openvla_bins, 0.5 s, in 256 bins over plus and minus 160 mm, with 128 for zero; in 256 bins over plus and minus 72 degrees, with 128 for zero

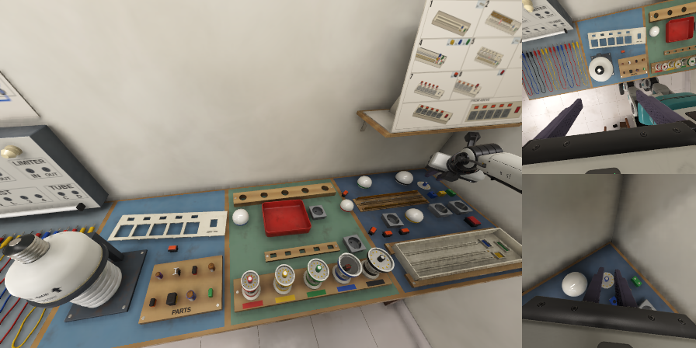R 687 7 708, 39 21 90, 80 41 -44, 25. L -368 19 126, 0 73 68, 99 -7 7, 128. Base. Head -6 43. Camera 549, 0 -73 -68

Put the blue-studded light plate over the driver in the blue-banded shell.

127 144 146 128 128 128 50 128 128 128 128 128 128 255 128 128 128 128 128
